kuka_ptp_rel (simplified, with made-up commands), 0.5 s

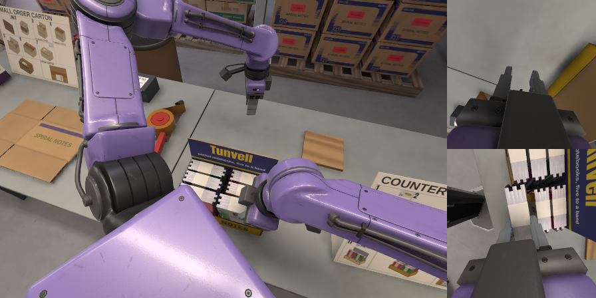R joints 105 2 84 116 -64 -70 6, 241 155 204, -6 32 -95, 81 57 14, 34. L joints 151 55 13 102 -40 -78 2, 480 400 197, 0 0 -100, -64 -77 0, 37. Torso joints 756. Base. Head 52 55. Camera 95 57 681, 35 45 -82, 78 -62 0

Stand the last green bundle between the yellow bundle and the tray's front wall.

R: PTP_REL {A1 -4.52, A2 0.92, A3 -2.17, A4 -3.05, A5 0.36, A6 1.75, A7 -5.36}
R: GRIP(23.6)
